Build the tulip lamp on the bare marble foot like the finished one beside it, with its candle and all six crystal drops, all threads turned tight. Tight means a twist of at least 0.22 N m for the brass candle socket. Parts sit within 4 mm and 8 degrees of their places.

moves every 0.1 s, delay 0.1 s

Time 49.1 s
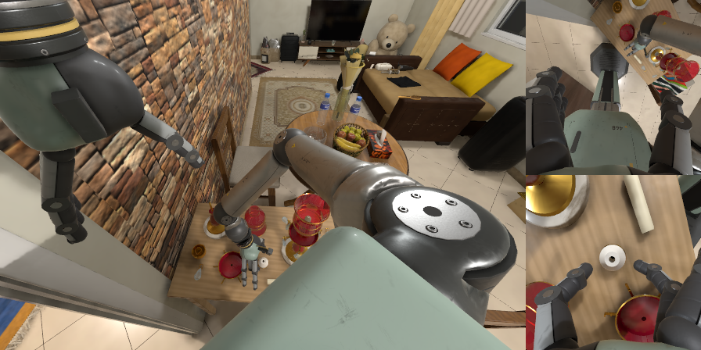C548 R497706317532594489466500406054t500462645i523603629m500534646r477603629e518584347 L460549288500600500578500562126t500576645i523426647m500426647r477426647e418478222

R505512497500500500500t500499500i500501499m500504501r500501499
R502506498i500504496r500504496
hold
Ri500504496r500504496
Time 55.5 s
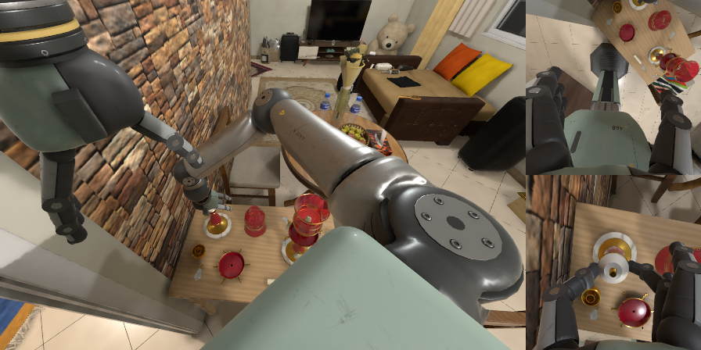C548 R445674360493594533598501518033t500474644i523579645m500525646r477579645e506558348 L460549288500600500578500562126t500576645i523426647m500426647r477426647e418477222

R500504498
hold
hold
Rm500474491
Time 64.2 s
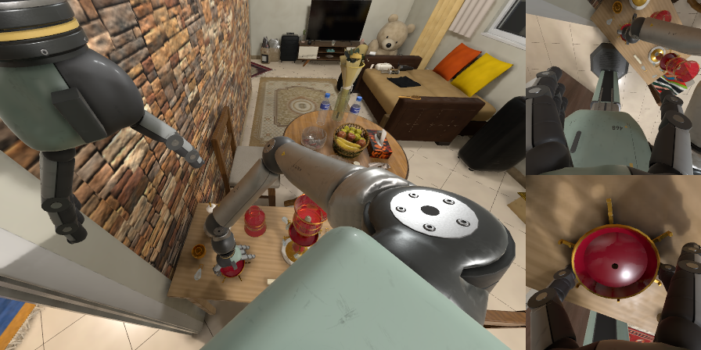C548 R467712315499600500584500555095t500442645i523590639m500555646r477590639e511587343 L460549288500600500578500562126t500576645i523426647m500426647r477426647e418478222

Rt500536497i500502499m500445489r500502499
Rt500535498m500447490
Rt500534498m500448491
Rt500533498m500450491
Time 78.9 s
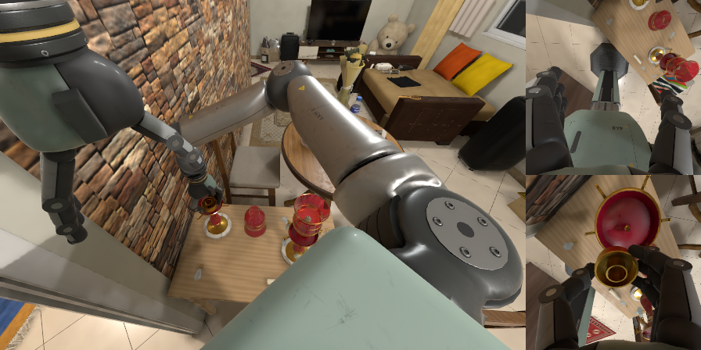C548 R449652351500600500558500582049t500469644i523528646m500537647r477528646e513546350 L460549288500600500578500562126t500576645i523426647m500426647r477426647e418478222

R501502510
R501501503
R501499499
hold
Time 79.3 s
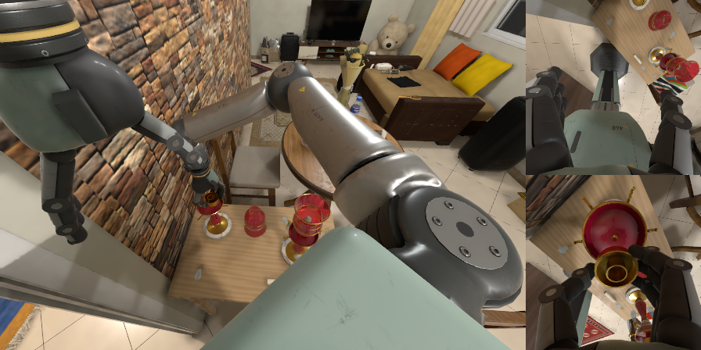C548 R449654356500600500557500582049t500469644i523528646m500537647r477528646e514547351 L460549288500600500578500562126t500576645i523426647m500426647r477426647e418478222

hold
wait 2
R499499498
R499499497
hold
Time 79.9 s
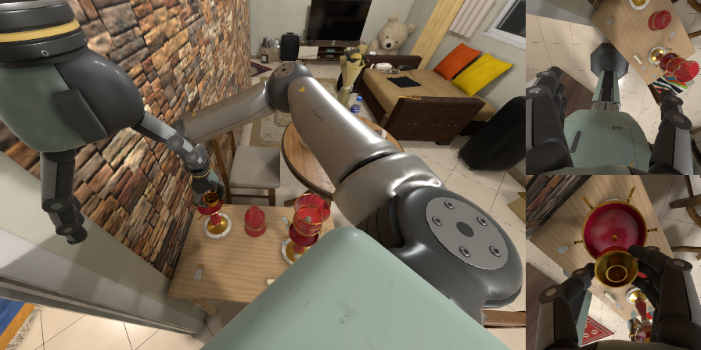C548 R449654356500600500557500582049t500469644i523528646m500537647r477528646e514547351 L460549288500600500578500562126t500576645i523426647m500426647r477426647e418478222

hold
hold
R496500502
R492501505501500499500
R489503507
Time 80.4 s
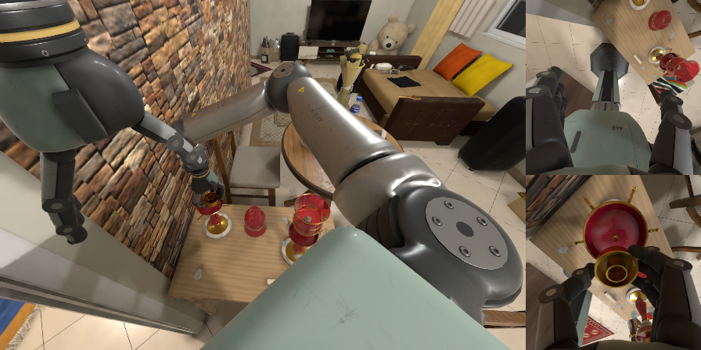C548 R448654356500600500557500582049t500469644i523528646m500537647r477528646e513547350 L460549288500600500578500562126t500576645i523426647m500426647r477426647e418478222

R489505507501500499500
R493505504
R497503501
R500501499501500501500t500531489
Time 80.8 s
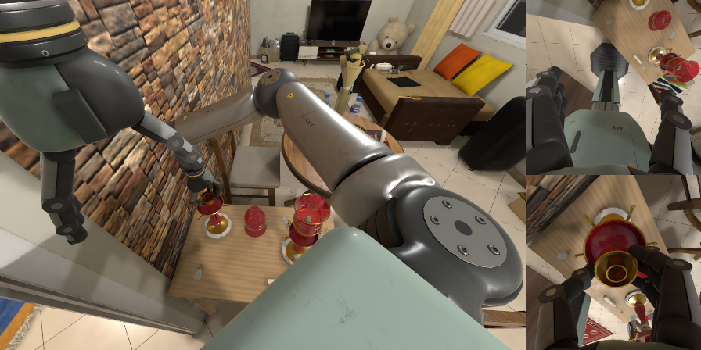C548 R445656359501600501557498582049t500469644i523528646m500537647r477528646e508549348 L460549288500600500578500562126t500576645i523426647m500426647r477426647e419478222

hold
hold
hold
hold
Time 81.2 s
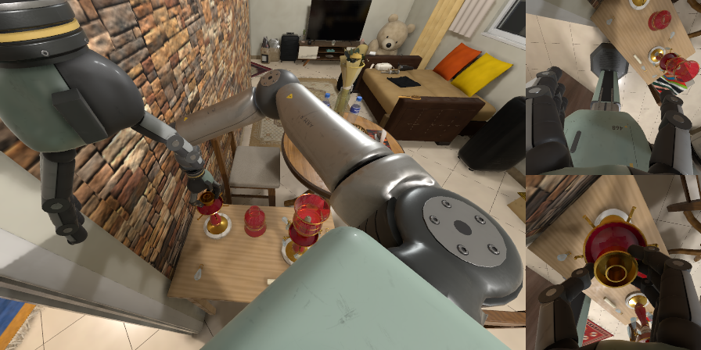C548 R444657359500600502557498582050t500469644i523527646m500536647r477528646e508549349 L460549288500600500578500562126t500576645i523426647m500426647r477426647e418478222

R500501499
R500503499
R501503499
R501499499
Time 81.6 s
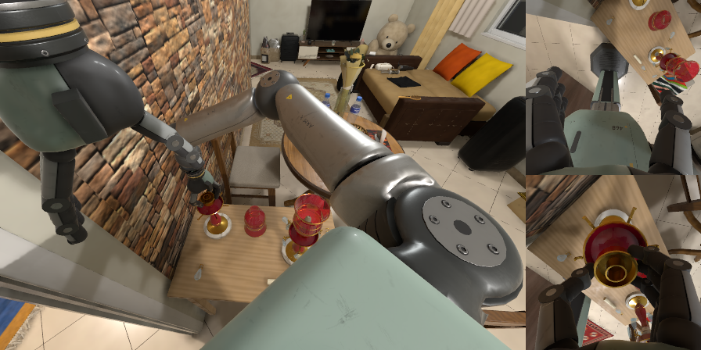C548 R444658360500600502557498582050t500469644i523527646m500536647r477528646e508550348 L460549288500600500578500562126t500576645i523426647m500426647r477426647e418478222

hold
hold
hold
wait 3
R501498499
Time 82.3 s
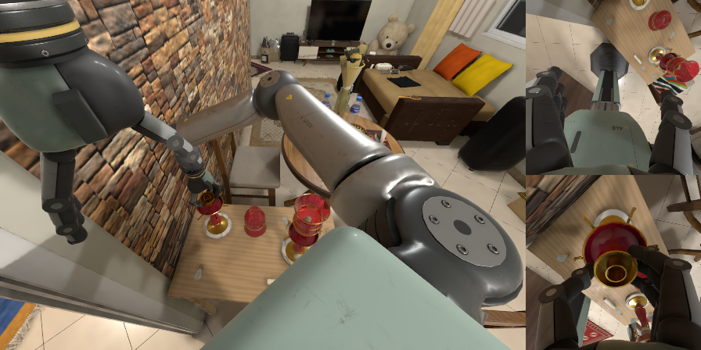C548 R444658360501600502557498582050t500469644i523527646m500536647r477527646e508550349 L460549288500600500578500562126t500576645i523426647m500426647r477426647e418478222

R501497499
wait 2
R501499499
R501501500
R500503499
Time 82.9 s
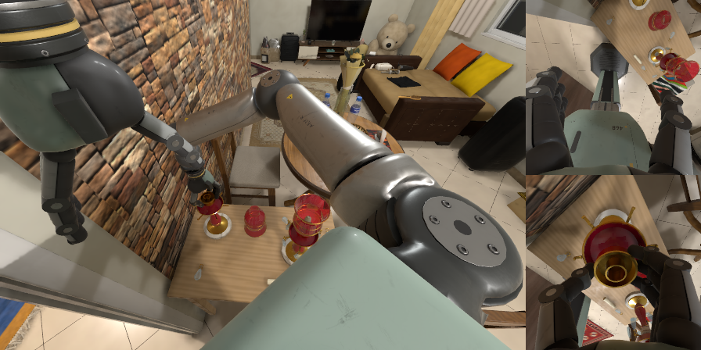C548 R445657360501600502557498582050t500469644i523527646m500536647r477527646e508550349 L460549288500600500578500562126t500576645i523426647m500426647r477426647e418478222

R500503499
R500503499
R500503498
R500503498
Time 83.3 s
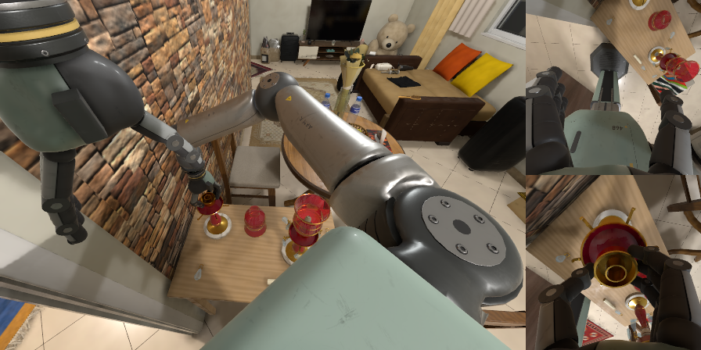C548 R444659360501600502557498582050t500469644i523527646m500536647r477527646e508551348 L460549288500600500578500562126t500576645i523426647m500426647r477426647e418478222

R501503498
R500502498
R500499498
hold
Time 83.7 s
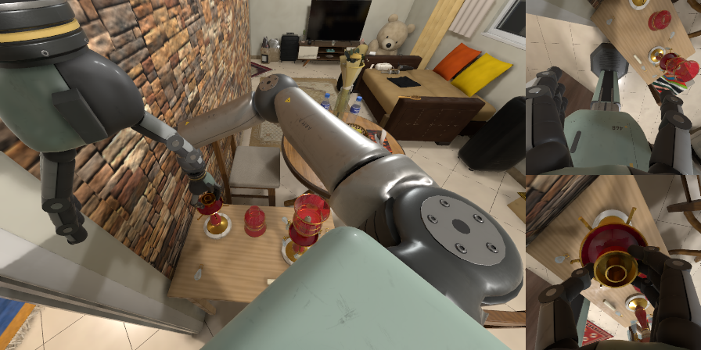C548 R444660360500600502557498582050t500469644i523527646m500536647r477528646e507552348 L460549288500600500578500562126t500576645i523426647m500426647r477426647e418478222

hold
hold
hold
hold
R500499498500507500500
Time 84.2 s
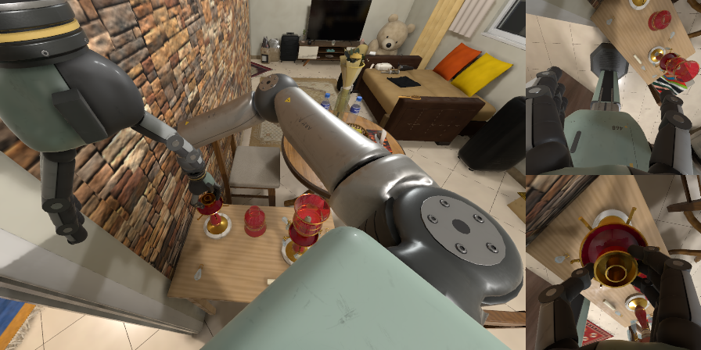C548 R444660360501600502557498582050t500469644i523527646m500536647r477528646e507551348 L460549288500600500578500562126t500576645i523426647m500426647r477426647e418478222

R500501498500521500500
R500501499500533501500
R500502499501541501500
R500502499501544501500
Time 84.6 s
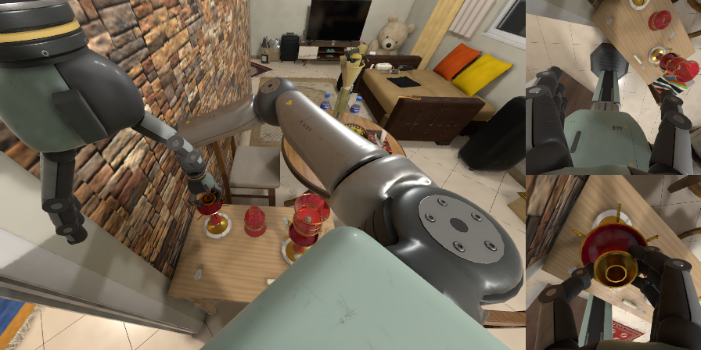C548 R444660360501600502582498558050t500469644i523527646m500536647r477527646e508554349 L460549288500600500578500562126t500576645i523426647m500426647r477426647e418478222

R500502499501546501500
R500503499500546501500
R501503499500547501500
R501503499501546501500
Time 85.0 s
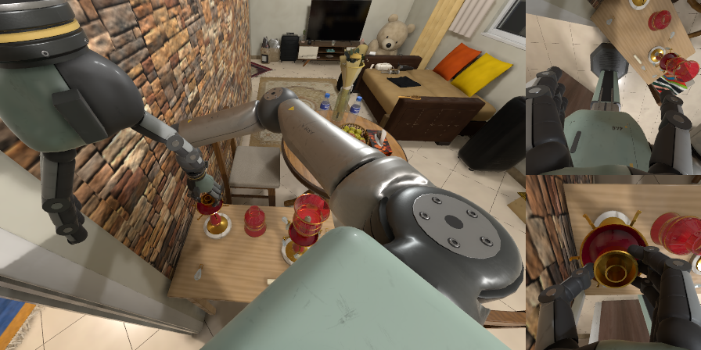C548 R444660361501600502600499493050t500469644i523527646m500536646r477527646e509559349 L460549288500600500578500562126t500576645i523426647m500426647r477426647e418478222

R501502499501546501500
R501503498501546501500
R501503498501547501500
R501503498502546502500
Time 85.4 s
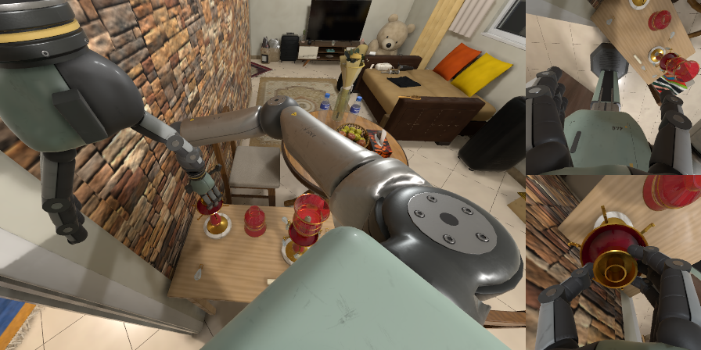C548 R444660361501600501573500432050t500468644i523527646m500536646r477527645e510563349 L460549288500600500578500562126t500576645i523426647m500426647r477426647e418478222

R502502498502546501500
R502503498501546501500
R502503498501546501500
R502502498502546501500
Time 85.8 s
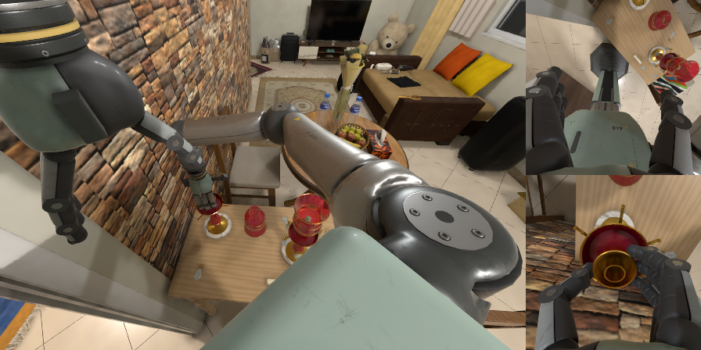C548 R444660361501600501513501401050t500468645i523526645m500535646r477526645e511568349 L460549288500600500578500562126t500576645i523426647m500426647r477426647e418478222

R502503498502546501500
R502503498502545500500
R502502498502545500500
R502503498502546500500
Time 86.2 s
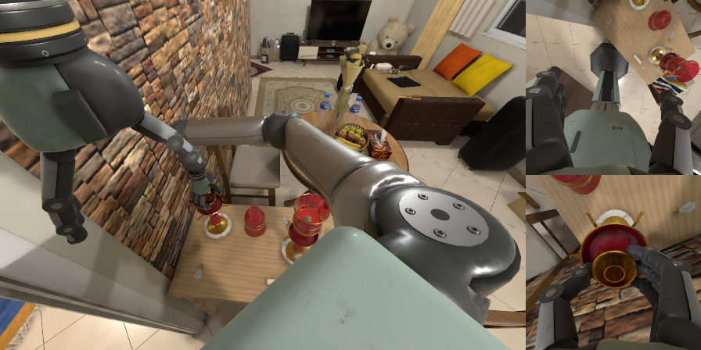C548 R445660361500600501448501415050t500467645i523526645m500535646r477526645e513572349 L460549288500600500578500562126t500576645i523426647m500426647r477426647e418478222

R502503497502546500500
R502503497501546500500
R502503497501546500500
R502503497502547500500
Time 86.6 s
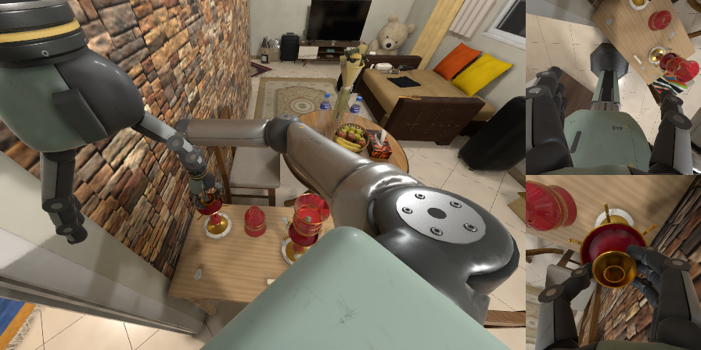C548 R445660361500600501406500466050t500467645i523526645m500535646r477526645e514574349 L460549288500600500578500562126t500576645i523426647m500426647r477426647e418478222

R502503497502546499500
R502503496501546499500
R502503496501547500500
R502503496501546500500
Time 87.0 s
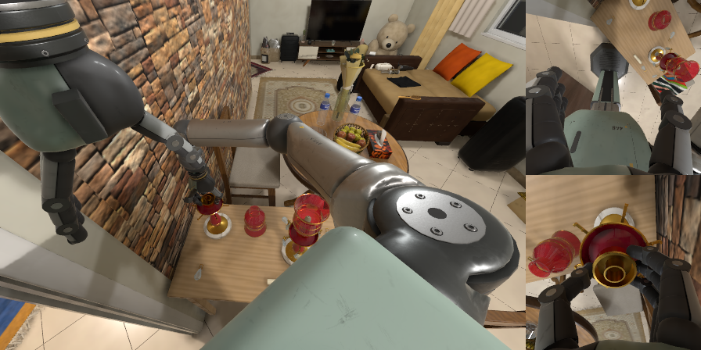C548 R445661361500600502406499534050t500467645i523526645m500535646r477526645e514574349 L460549288500600500578500562126t500576645i523426647m500426647r477426647e418478222

R501503496500545500500
R501503496500546500500
R501503496501540500500
R501503496501531499500
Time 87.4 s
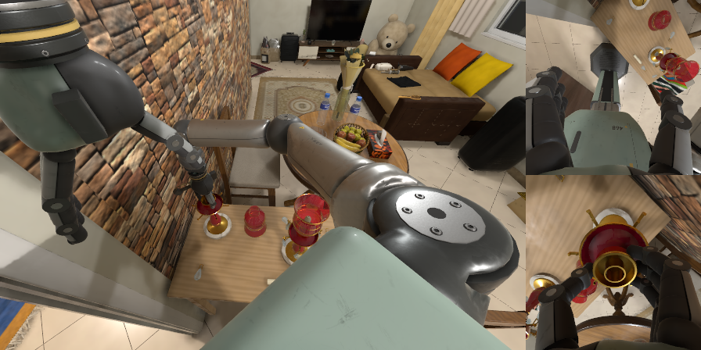C548 R445661360500600502447498585050t500468645i523526645m500535646r477526645e514575348 L460549288500600500578500562126t500576645i523426647m500426647r477426647e418478222

R501503497500519499500
R501503497500508499500
hold
hold
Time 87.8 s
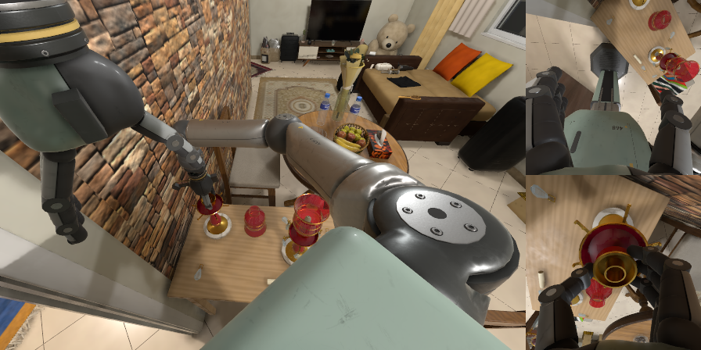C548 R445661360501600502468498595050t500468645i523526645m500535646r477526646e513574348 L460549288500600500578500562126t500576645i523426647m500426647r477426647e418478222

R501500498500500500500t500524493i500490497m500481496r500490497
R501501497t500507499i500497500m500494500r500497500e498497500
R501501498t500499500i500500501m500501500r500501500e496495500
R500500500i500501500e495494500
R500500501499500500500t500499500e495494500
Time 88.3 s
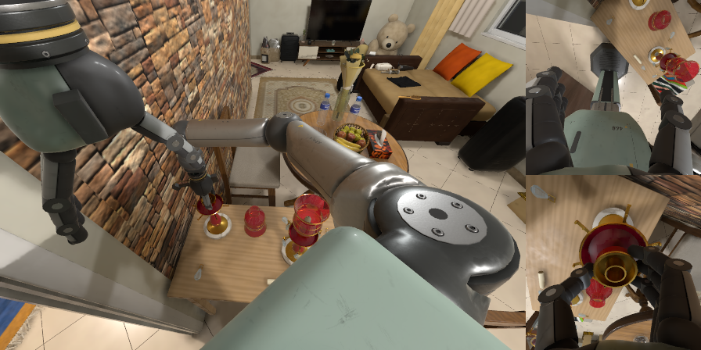C548 R445661360500600502468498595052t500467645i523528646m500537646r477528646e513573349 L460549288500600500578500562126t500576645i523426647m500426647r477426647e418478222

R499499502498498500500m500501500r500501500e495491500
R499498502499484500500t500498500i500503500m500503500r500503500e494482501
R499498501500468500500t500494499i500510500m500507500r500511500e493471501
R500499500500455500500t500494500i500510501m500505500e491468500
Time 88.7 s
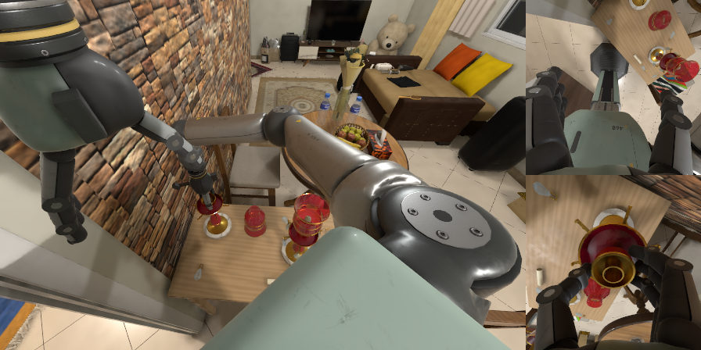C548 R444660361500600500459500591057t500463645i523528645m500538646r477529646e512568349 L460549288500600500578500562126t500576645i523426647m500426647r477426647e418478222

R501499500499447500500t500495500i500508501r500508501
R501499499499445500500t500498500m500499500e493485499
R500499499499445500500t500501500
R500498499500444500500t500501500m500497500
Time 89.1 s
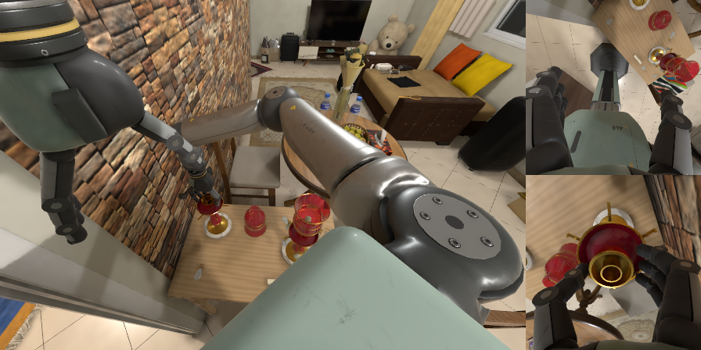C548 R445661361500600500408500539067t500458645i523538646m500542646r477539647e510557349 L460549288500600500578500562126t500576645i523426647m500426647r477426647e419478222

R500499498500444500500
R500499499500443500500
R500499499499445500500
R501499499499445499500
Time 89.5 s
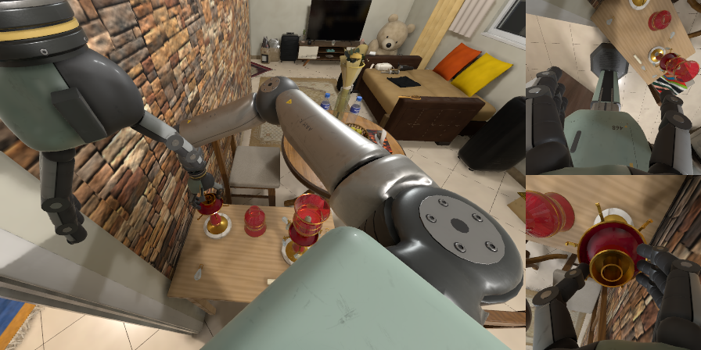C548 R444660361500600500410500457064t500458645i523539646m500540646r477540647e508552349 L460549288500600500578500562126t500576645i523426647m500426647r477426647e419478222

R501499499500443500500
R500499498500444500500e496498498
R500499499500444500500e499502500
R501500499500445499500e497501499
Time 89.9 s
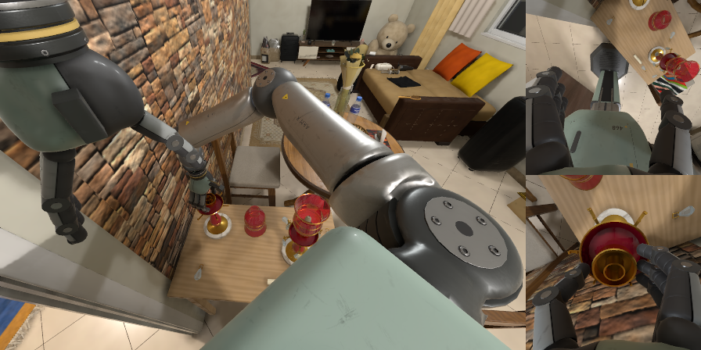C548 R444661361500600500472500404064t500458645i523539646m500540646r477540647e506549348 L460549288500600500578500562126t500576645i523426647m500426647r477426647e418478222

R501499499500444500500e497502498
R500498499499443500500e498500499
R501499499499444499500e499502500
R501499499500444500500e498500499
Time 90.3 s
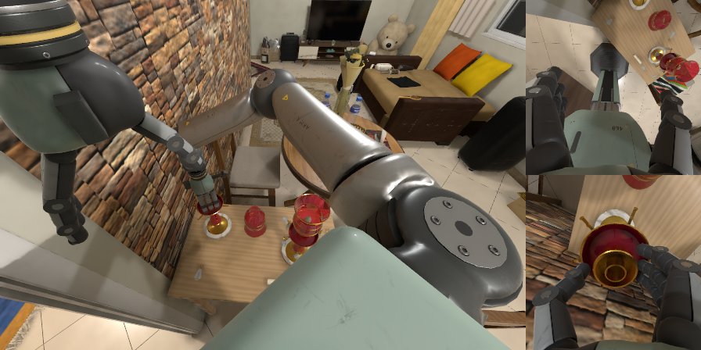C548 R445661361500600500552500415064t500458645i523539646m500540646r477540647e506549348 L460549288500600500578500562126t500576645i523426647m500426647r477426647e418478222

R501499499500445500500e498501499
R500499499500444500500e499503500
R500500498499444499500e498503500
R501499499500443499500e496500498
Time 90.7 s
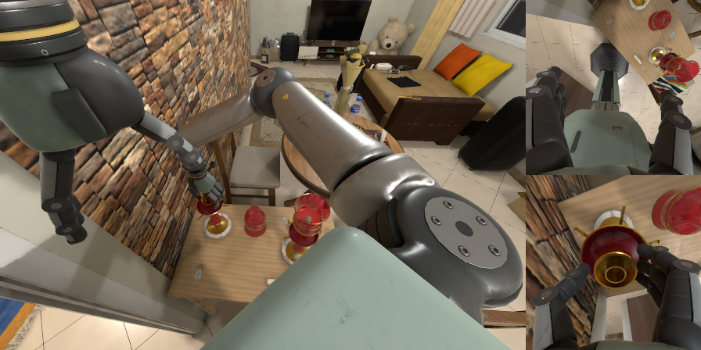C548 R445660361500600500598500481064t500458645i523539646m500540646r477540647e506549348 L460549288500600500578500562126t500576645i523426647m500426647r477426647e418478222

R500499499500443500500e498501499
R500498499499443500500e499501500
R501499499499445500500e498502499
R500499499500452500500
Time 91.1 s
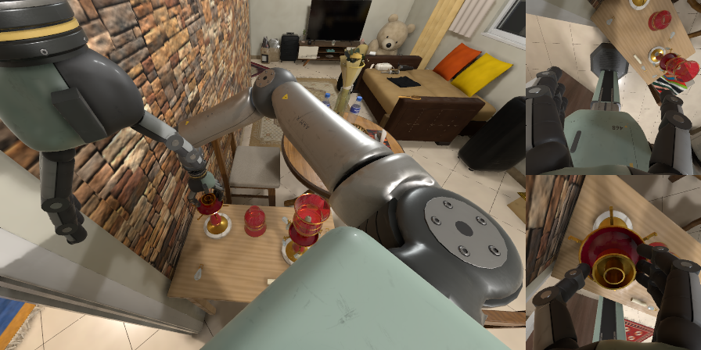C548 R445660361500600500579500562064t500458645i523539646m500540646r477540647e506549348 L460549288500600500578500562126t500576645i523426647m500426647r477426647e418478222

R500500499500459500500
R500498498500477500500
R500499498500492500500
hold
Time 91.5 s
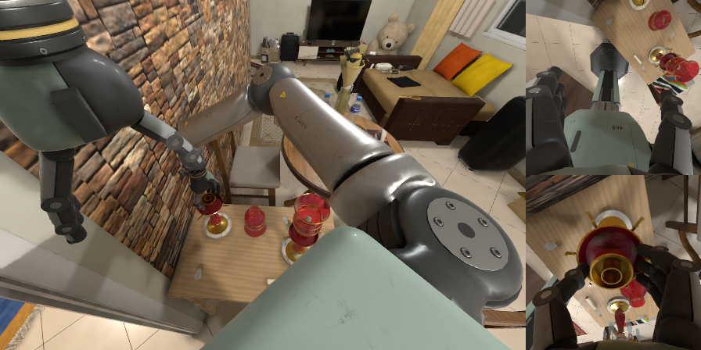C548 R445660361500600500533500594064t500458645i523539646m500540646r477540647e505546347 L460549288500600500578500562126t500576645i523426647m500426647r477426647e419478222

hold
hold
hold
R501499499
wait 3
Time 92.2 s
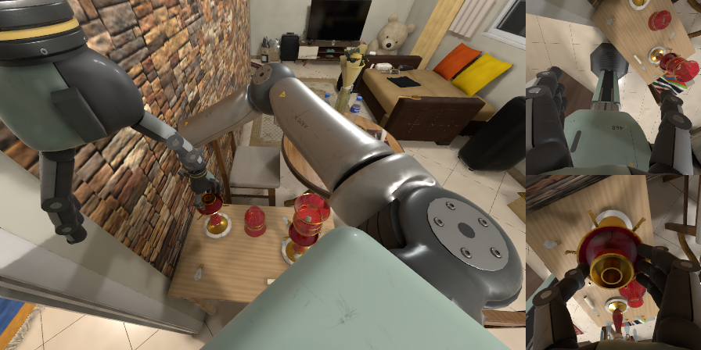C548 R445660361500600500532500595064t500458645i523539646m500540646r477540647e505546347 L460549288500600500578500562126t500576645i523426647m500426647r477426647e419478222

R501498498t500504500i500497500m500497500r500496500
R501498497t500507500i500493500m500493500r500493500
R501498496t500510500i500490500m500490500r500490500
R501498495t500511500i500490500m500489500r500489500
Rt500508498i500497499m500496499r500497499
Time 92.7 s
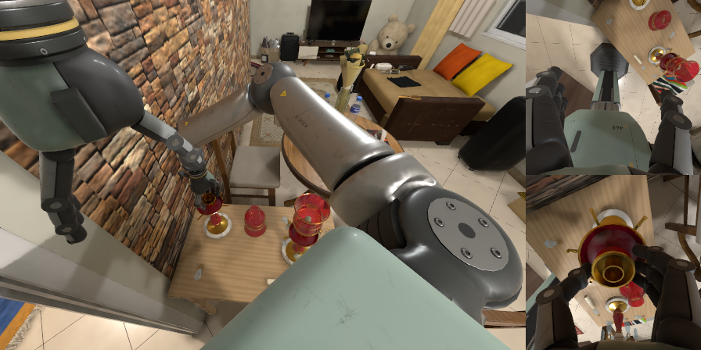C548 R445660360500600500532500595053t500464645i523532647m500535647r477532647e505546347 L460549288500600500578500562126t500576645i523426647m500426647r477426647e419478222

R501500497t500520495i500493498m500488498r500493498
R501502498500508500500t500531488i500488496m500480495r500487496
R500503498500523500500t500531488i500487497m500478495r500486496
R500504499500535500500t500533486i500484496m500473493r500482495
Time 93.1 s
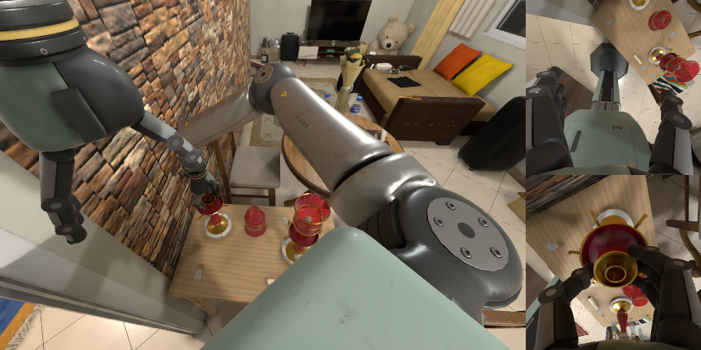C548 R445660360500600500541500591050t500469644i523527645m500536647r477528646e506546347 L460549288500600500578500562126t500576645i523426647m500426647r477426647e419478222

R501504500500541500500t500532487m500472493
R501503500500545500500
R501503499500546500500r500483496
R501504499500546500500
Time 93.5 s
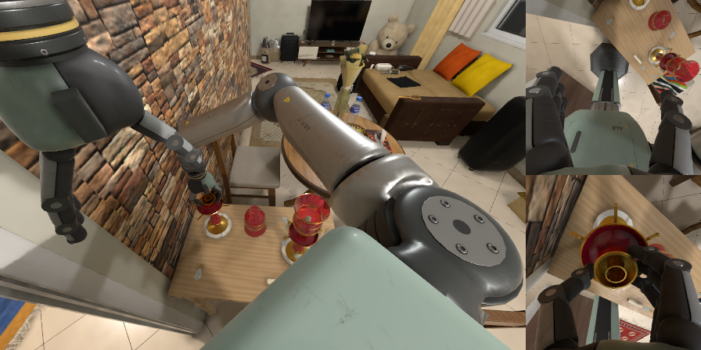C548 R444661361500600500586500551049t500469644i523527645m500536646r477528646e507551348 L460549288500600501578500562126t500576645i523426647m500426647r477426647e418478222

R501503499500545501500
R502503499500546501500
R502503499500547500500
R502503499500546500500
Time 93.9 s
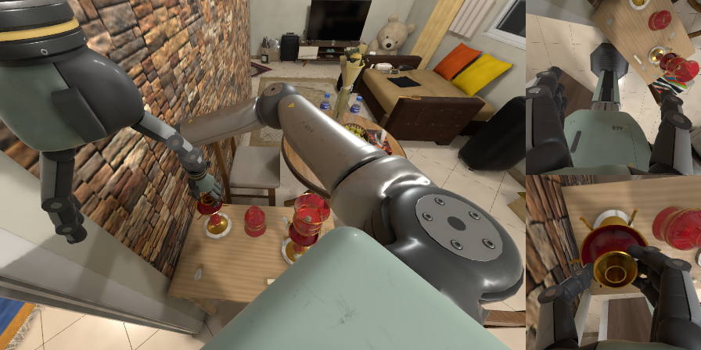C548 R444661361500600500599500485049t500468644i523526645m500536646r477527646e509556349 L460549288500600500578500562126t500576645i523426647m500426647r477426647e418478222

R502503499501546500500
R502504499501547500500
R502503499500546500500
R502503499500546501500
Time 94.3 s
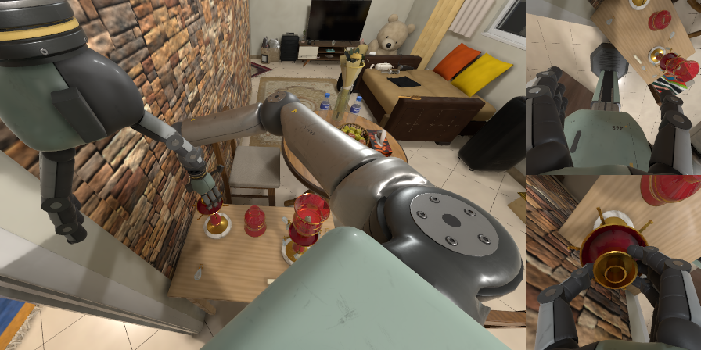C548 R444661362500600500567500426049t500468644i523526645m500536646r477527646e510561350 L460549288500600500578500562126t500576645i523426647m500426647r477426647e418478222

R503504499501546501500
R503504499501546500500
R503503499501546499500
R503503498501546499500
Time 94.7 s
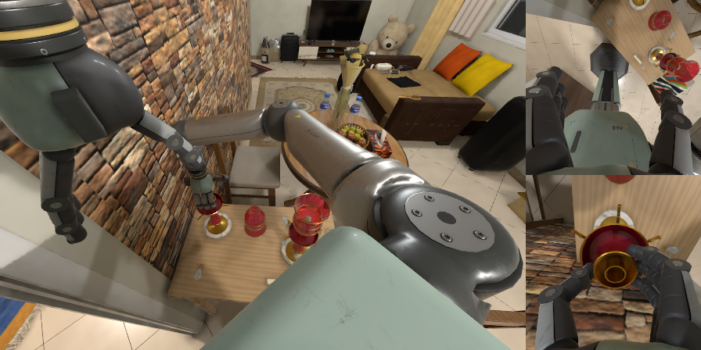C548 R445661362500600499506499400049t500468644i523526645m500536646r477527646e512566350 L460549288500600501578500562126t500576645i523426647m500426647r477426647e418478222

R503504498501546500500
R503504498501546500500
R503503498501546500500
R503503498501546499500
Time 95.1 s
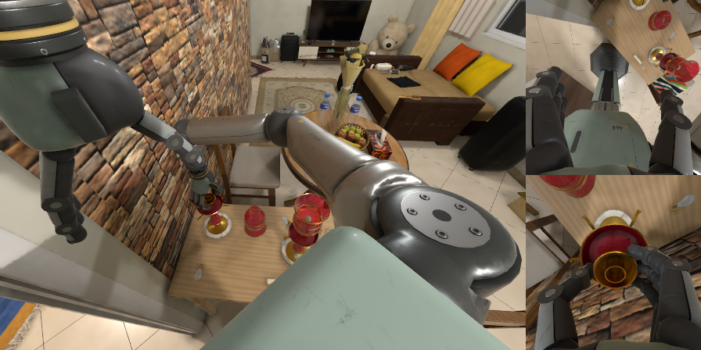C548 R445661362499600499441499419049t500468644i523526645m500536646r477527646e514570350 L460549288500600500578500562126t500576645i523426647m500426647r477426647e418478222

R503503498501546499500
R503504497501547499500
R503504497501546499500
R503503497500546499500
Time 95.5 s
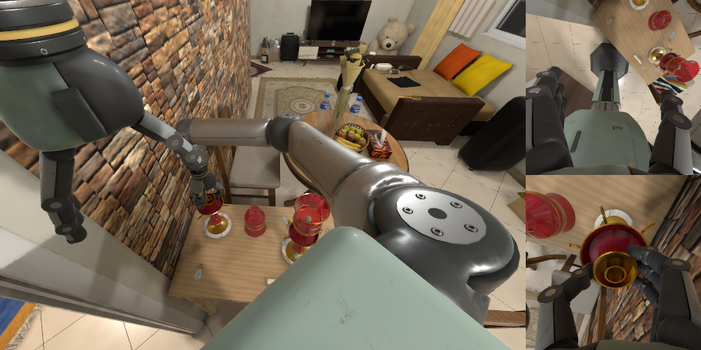C548 R445661361499600500403499474049t500468644i523526645m500536646r477527646e515574349 L460549288500600500578500562126t500576645i523426647m500426647r477426647e418478222

R503503497500547498500
R502504497500546498500
R502504497501545499500
R502504497501546499500
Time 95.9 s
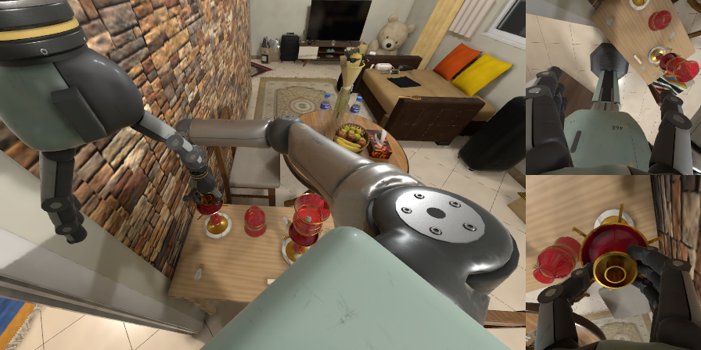C548 R445661361499600500409499541049t500468644i523526645m500536646r477527646e515575349 L460549288500600500578500562126t500576645i523426647m500426647r477426647e419478222

R502503497500547499500
R502503497499546499500
R502504497499544499500
R502504497500538499500
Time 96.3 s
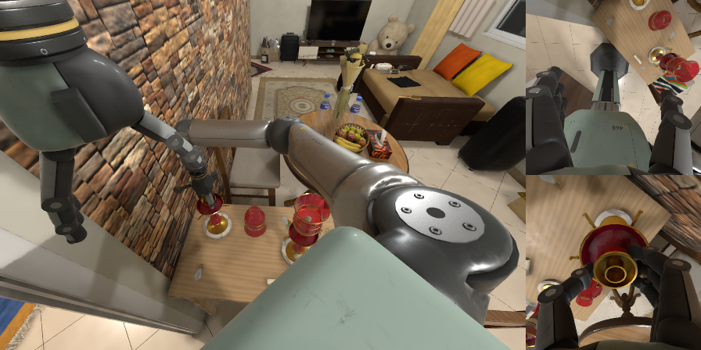C548 R445661360499600500455499589049t500468644i523526645m500536646r477527646e515575349 L460549288500600500578500562126t500576645i523426647m500426647r477426647e419478222

R502504497500530499500
R502504498499515499500
hold
Rr500485496
